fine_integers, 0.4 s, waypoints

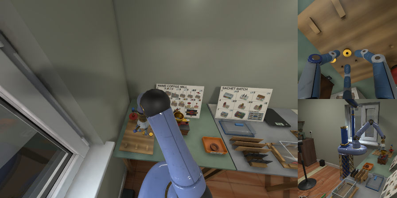R 458 189 55, 0 0 -100, 92 40 -1, 44, tips 0 -30 147, 26 15 146, -26 15 147. Base. Head 0 42. Camera 24 151 783, 74 0 -67, 0 -100 0
45770,18929,5526,-17160,-26292,80,4372,0,-2977,14669,2583,1483,14633,-2591,1516,14700,0,0,0,2,7314

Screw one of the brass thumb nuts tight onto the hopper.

45782,18953,3080,-17076,-26363,117,2904,0,-2122,14671,1951,1161,14639,-1792,1044,14610,29,42,-4,-13,7295
